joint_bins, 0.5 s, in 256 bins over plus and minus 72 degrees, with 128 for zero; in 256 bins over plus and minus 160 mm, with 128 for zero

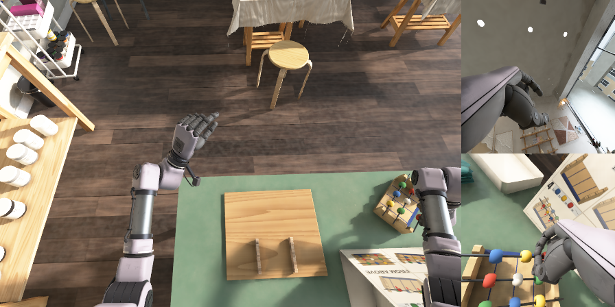R joints 14 39 62 20 -99 143, 361 -656 81, 24 0 -97, -91 -36 -22, 0, tips 16 38 108, 21 50 110, 5 44 70, -11 40 61, -27 39 56. L joints 10 2 88 135 -48 -117, 580 50 322, 75 -67 -1, -1 0 -100, 23, tips 15 -20 125, 23 -73 126, 5 -44 74, -11 -40 66, -27 -38 59. Torso joints 605. Base. Head 0 65. Camera 221 0 857, 43 0 -90, 0 -100 0

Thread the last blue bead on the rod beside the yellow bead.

128 128 126 128 130 128 0 127 128 128 128 128 129 128 128 128 128 128 128 128 128 128 128 128 128 128 128 128 61 128 128 128 128 128 128 128 128 128 128 128 128 128 128 128 128 128 128 128 128 128
